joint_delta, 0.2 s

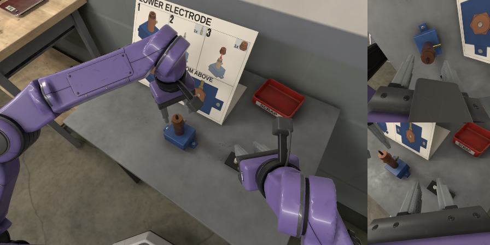R joints 131 68 80 115 84 78 -8, 516 -198 182, 56 41 -72, 59 -81 0, 32. L joints 131 -1 56 51 103 116 -125, 557 9 148, 0 0 -100, 79 -61 0, 57. Torso joints 563. Base. Camera 293 -186 636, 43 29 -86, 46 -89 -7

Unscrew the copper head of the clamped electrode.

R500499500500500500500500 L490518509541502461537493 B500500500
